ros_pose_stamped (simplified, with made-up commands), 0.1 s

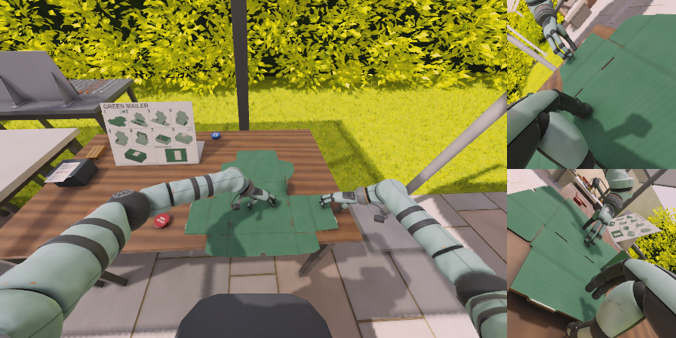R 465 -302 26, 7 24 -97, 30 92 25, 43, tips 13 12 105, 18 67 105, 3 67 105. L 479 -33 13, 1 -3 -100, -13 99 -3, 81, tips 13 9 102, 18 -88 105, 3 -90 105. Base. Head 0 42. Camera 112 -1 620, 69 0 -72, 0 -100 0
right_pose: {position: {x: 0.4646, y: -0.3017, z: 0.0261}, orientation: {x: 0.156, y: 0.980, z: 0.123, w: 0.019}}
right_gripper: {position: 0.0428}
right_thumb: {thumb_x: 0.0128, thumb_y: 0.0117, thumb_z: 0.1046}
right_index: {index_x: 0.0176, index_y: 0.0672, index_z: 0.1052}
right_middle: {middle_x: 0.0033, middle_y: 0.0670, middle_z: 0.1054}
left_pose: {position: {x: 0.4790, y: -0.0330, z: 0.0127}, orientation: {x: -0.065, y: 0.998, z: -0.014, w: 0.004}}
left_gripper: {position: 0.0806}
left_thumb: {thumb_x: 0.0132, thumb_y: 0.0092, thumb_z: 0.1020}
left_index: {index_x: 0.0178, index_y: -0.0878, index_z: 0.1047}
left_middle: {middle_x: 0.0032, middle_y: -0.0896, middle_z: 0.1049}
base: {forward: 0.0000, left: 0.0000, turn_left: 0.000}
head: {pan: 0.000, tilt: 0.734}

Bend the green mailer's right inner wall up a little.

right_pose: {position: {x: 0.4662, y: -0.2963, z: 0.0175}, orientation: {x: 0.157, y: 0.980, z: 0.120, w: 0.019}}
right_gripper: {position: 0.0426}
right_thumb: {thumb_x: 0.0130, thumb_y: 0.0119, thumb_z: 0.1046}
right_index: {index_x: 0.0176, index_y: 0.0674, index_z: 0.1052}
right_middle: {middle_x: 0.0033, middle_y: 0.0675, middle_z: 0.1053}
left_pose: {position: {x: 0.4790, y: -0.0316, z: 0.0005}, orientation: {x: -0.066, y: 0.998, z: -0.008, w: 0.001}}
left_gripper: {position: 0.0701}
left_thumb: {thumb_x: 0.0125, thumb_y: 0.0059, thumb_z: 0.1022}
left_index: {index_x: 0.0178, index_y: -0.0895, index_z: 0.1045}
left_middle: {middle_x: 0.0022, middle_y: -0.0876, middle_z: 0.1070}
base: {forward: 0.0000, left: -0.0001, turn_left: 0.000}
head: {pan: -0.002, tilt: 0.733}
